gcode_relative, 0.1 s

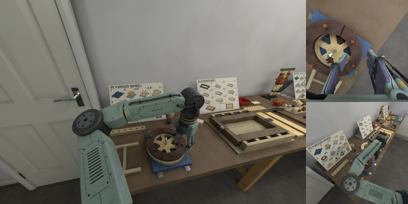R 539 -228 116, 0 0 -100, -87 -50 0, 55. Base. Camera 245 -18 535, 85 -19 -49, -21 -98 0

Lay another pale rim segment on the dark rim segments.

M100 (base) 1.2 -9.5 0.0
